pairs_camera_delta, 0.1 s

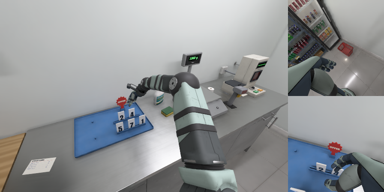R -91 47 789, -46 86 24, -17 -35 92, 28, tips 12 19 105, 20 60 105, 6 60 105, -8 34 55. L -433 280 -219, -30 67 68, -29 -74 60, 81, tips 13 10 103, 18 -89 104, 3 -89 105, -11 -90 102. Base. Head -47 33. Camera 1576, 0 -84 -54

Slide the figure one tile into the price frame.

R: position x=+8 y=+17 z=+7 rotation rx=-0.1 ry=-6.7 rz=-0.7 grip=+1 thumb thumb_x=+0 thumb_y=+0 thumb_z=+0 index index_x=+0 index_y=+1 index_z=+0 middle middle_x=+0 middle_y=+0 middle_z=+0 ring ring_x=+0 ring_y=+0 ring_z=+0 | L: position x=+0 y=+0 z=+0 rotation rx=+0.0 ry=+0.0 rz=-0.1 | base forward=+0 left=+0 turn_left=+0.0
